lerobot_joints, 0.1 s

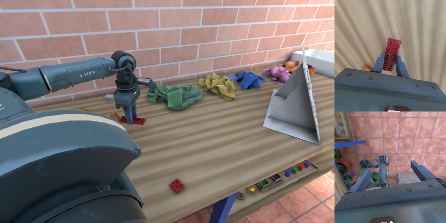R joints 130 68 -93 116 -60 113 -127, 330 -301 278, 0 0 -100, 0 -100 0, 110. L joints 87 110 -85 110 -88 91 -47, 264 544 80, 0 -1 -100, -73 -68 1, 31. Torso joints 300. Base. Head 54 34. Camera 81 71 446, 49 67 -57, 81 -59 0
{"right_j1.pos": 129.9, "right_j2.pos": 68.2, "right_j3.pos": -93.5, "right_j4.pos": 115.8, "right_j5.pos": -60.4, "right_j6.pos": 112.9, "right_j7.pos": -126.6, "right_grip.pos": 100, "left_j1.pos": 86.5, "left_j2.pos": 109.9, "left_j3.pos": -85.1, "left_j4.pos": 110.1, "left_j5.pos": -87.8, "left_j6.pos": 91.0, "left_j7.pos": -46.6, "left_grip.pos": 28, "t1.pos": 299.8, "forward.pos": 0.0, "left.pos": 0.0, "turn_left.pos": 0.0, "pan.pos": 53.9, "tilt.pos": 34.4}

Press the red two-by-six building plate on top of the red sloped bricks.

{"right_j1.pos": 129.9, "right_j2.pos": 68.2, "right_j3.pos": -93.5, "right_j4.pos": 115.8, "right_j5.pos": -60.4, "right_j6.pos": 112.9, "right_j7.pos": -126.6, "right_grip.pos": 100, "left_j1.pos": 85.6, "left_j2.pos": 117.7, "left_j3.pos": -84.0, "left_j4.pos": 109.0, "left_j5.pos": -86.8, "left_j6.pos": 91.3, "left_j7.pos": -50.4, "left_grip.pos": 0, "t1.pos": 299.8, "forward.pos": 0.0, "left.pos": 0.0, "turn_left.pos": 0.0, "pan.pos": 53.8, "tilt.pos": 34.4}
